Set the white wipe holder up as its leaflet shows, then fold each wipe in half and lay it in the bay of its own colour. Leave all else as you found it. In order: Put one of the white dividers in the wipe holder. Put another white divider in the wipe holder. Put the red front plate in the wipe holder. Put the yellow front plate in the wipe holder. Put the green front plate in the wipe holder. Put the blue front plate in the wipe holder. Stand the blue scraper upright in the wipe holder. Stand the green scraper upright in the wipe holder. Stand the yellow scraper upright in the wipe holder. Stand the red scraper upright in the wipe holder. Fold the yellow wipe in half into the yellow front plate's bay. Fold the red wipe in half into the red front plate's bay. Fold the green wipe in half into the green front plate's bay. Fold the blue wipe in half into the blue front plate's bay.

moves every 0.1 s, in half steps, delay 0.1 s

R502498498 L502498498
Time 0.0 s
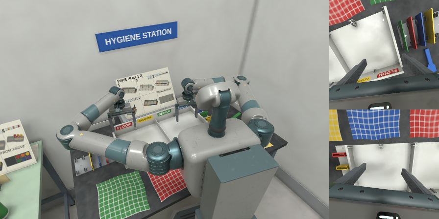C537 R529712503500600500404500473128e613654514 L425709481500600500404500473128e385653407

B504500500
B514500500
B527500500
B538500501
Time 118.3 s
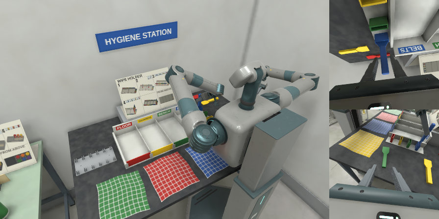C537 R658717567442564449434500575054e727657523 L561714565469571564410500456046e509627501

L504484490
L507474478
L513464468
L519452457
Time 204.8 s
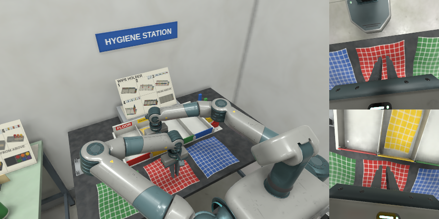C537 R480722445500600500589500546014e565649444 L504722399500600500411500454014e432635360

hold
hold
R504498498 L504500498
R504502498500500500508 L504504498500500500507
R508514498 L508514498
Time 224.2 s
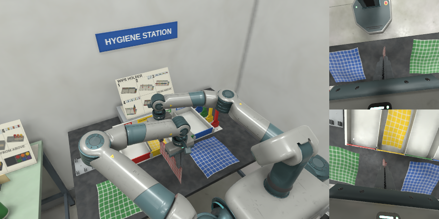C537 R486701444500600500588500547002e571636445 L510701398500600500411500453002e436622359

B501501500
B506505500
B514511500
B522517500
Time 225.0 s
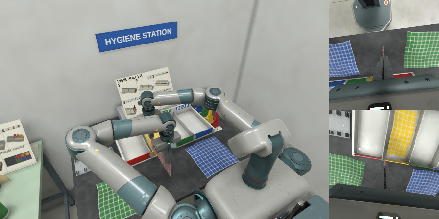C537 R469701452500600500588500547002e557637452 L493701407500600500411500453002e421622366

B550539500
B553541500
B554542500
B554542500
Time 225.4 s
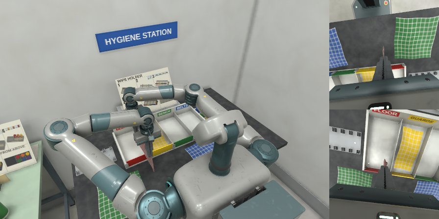C537 R444701464500600500588500547002e533636464 L468701418500600500411500454002e397622378

B553541500
B551540500
B547537500
B543533499
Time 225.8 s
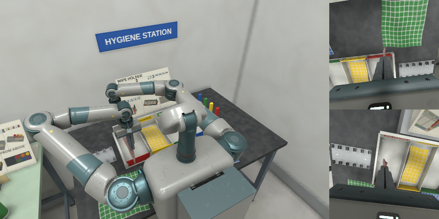C537 R419701477500600500588500547002e507636477 L443701431500600500411500454002e372622391

B538529500
B531524500
B524519500
B516513500
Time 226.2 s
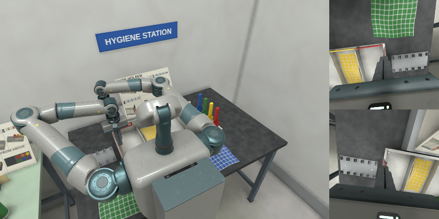C537 R402701485500600500588500547002e489636486 L426701440500600500411500454002e354621400

B508507500
hold
hold
hold
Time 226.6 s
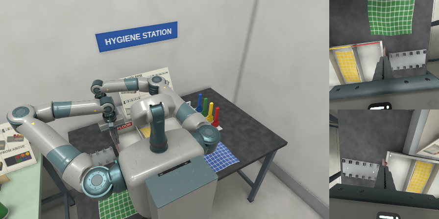C537 R398701487500600500588500547002e484636489 L422701441500600500411500454002e348621403

hold
hold
hold
hold
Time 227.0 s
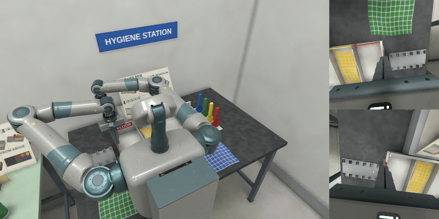C537 R398701487500600500588500547002e484636488 L422701441500600500411500454002e348622402

hold
hold
hold
hold
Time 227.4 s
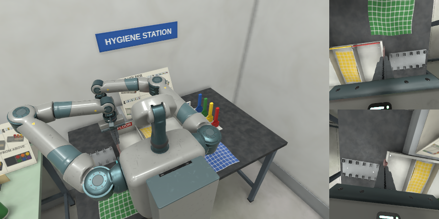C537 R399701487500600500588500547002e484636488 L422701441500600500411500454002e348622402

hold
hold
hold
hold
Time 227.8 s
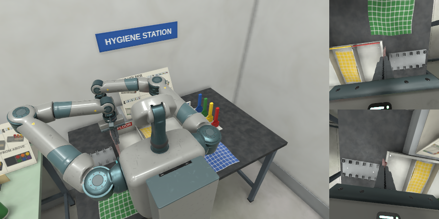C537 R398701487500600500588500547002e484636488 L422701441500600500411500454002e348622402

hold
hold
hold
hold
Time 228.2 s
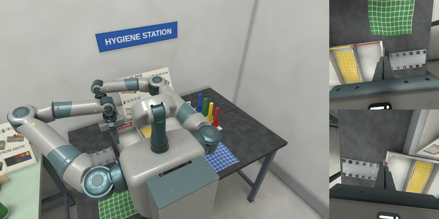C537 R398701487500600500588500547002e484636488 L422701441500600500411500454002e348622402

hold
hold
hold
hold
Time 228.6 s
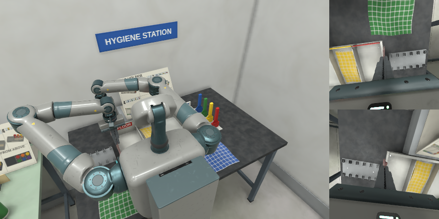C537 R398701487500600500588500547002e484636488 L422701441500600500411500454002e348622402

hold
hold
hold
hold
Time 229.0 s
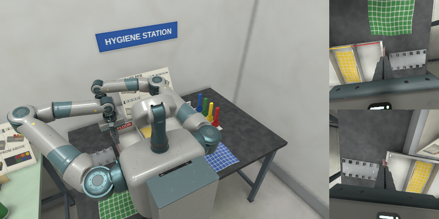C537 R398701487500600500588500547002e484636488 L422701441500600500411500454002e348622402

hold
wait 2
R502500498 L502500498
R502504498 L500506498
R498520498 L496520498
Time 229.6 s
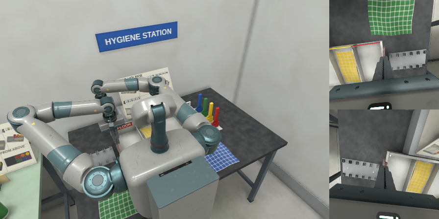C537 R398701487500600500588500547002e484636488 L422701441500600500411500454002e348622402

R496536500500502500500 L492534498500502500500
R492550500500504500500 L490548496
R492558500 L490556498500504500500
R498556502 L496558500
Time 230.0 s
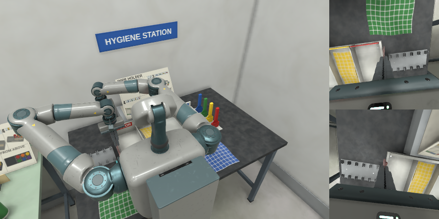C537 R398706487500600500589500546002e483639488 L421706441500600500411500454002e347625402

R510552506500502502500 L506554504e500534518
R522544509 L518544510
R534536515 L530536513
R540532517 L538532517
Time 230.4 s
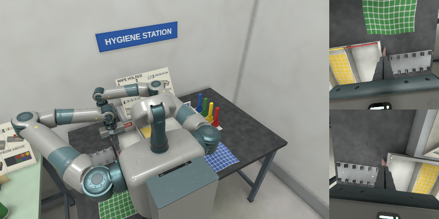C537 R398715488500600500589500545002e484644490 L421715441500600500411500455002e347631405

R540530517 L541530519
R540530517 L540530517
R540530517 L540530517
R542530517 L542530517502502500500
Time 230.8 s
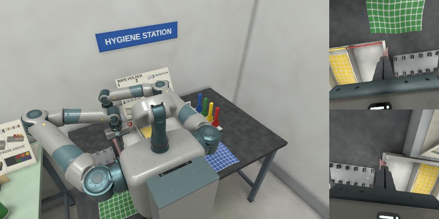C537 R404720491499600500590501545002e489647493 L426720444500600500411500455002e351634412

R542530517 L542530517
R540532517 L541532519
R538532517 L540534517e533520541
R538534517 L538536517
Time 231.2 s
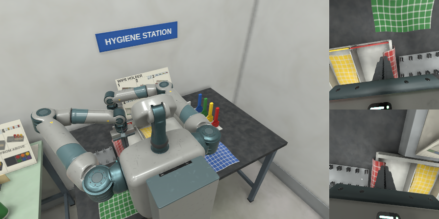C537 R410725494499600500590501545002e495650497 L433725447500600500410500456002e356637419

R538536517 L538534517
R538536517 L538534515
R538536517 L538536515
R536534515 L538536515
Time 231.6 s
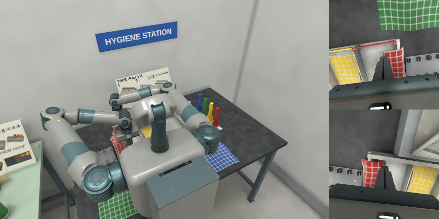C537 R416731496499600500590501545002e501653499 L438731450500600500410500456002e361640426

R536534515 L536534515
R534532513 L534532515
R534528515 L532528515
R532524513 L532524513
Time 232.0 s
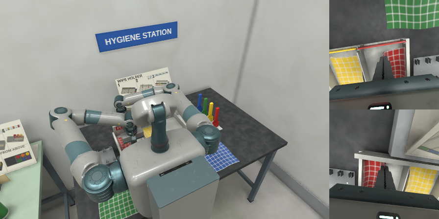C537 R421737499499600500590501545002e506656502 L444737453500600500410500456002e366645431

R532520513 L532520513
R530518513 L530518513
R528516511 L528516511
R526514509 L526516509
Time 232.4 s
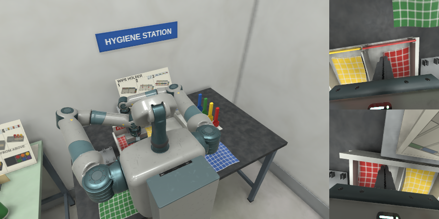C537 R426741502499600500590501545002e511658503 L449741455500600500410500456002e371648435

R524512509 L524514509
R518508506 L518510508
R512506504
hold
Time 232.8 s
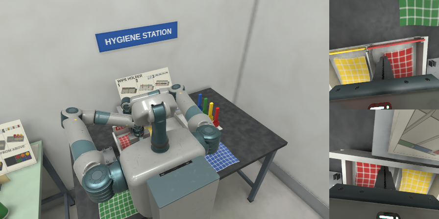C537 R430743503499600500589501545002e514659504 L453743457500600500410500456002e375651438

L502500500
hold
hold
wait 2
R500500498
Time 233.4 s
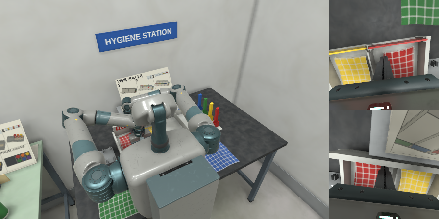C537 R430744504499600500590501545003e515659504 L453744458500600500410500456002e375651438

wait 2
R500500498500500498512 L502498498500500500512
hold
R500498498
L500498498
hold
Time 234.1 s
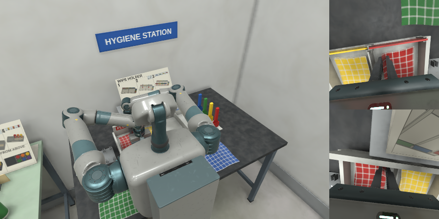C537 R430744504500600500590500545015e514660504 L453744458500600500410500456014e375651438

hold
R502494498 L502494498
R502488500 L502490498
R504482500 L504482500
R504476500 L504476500
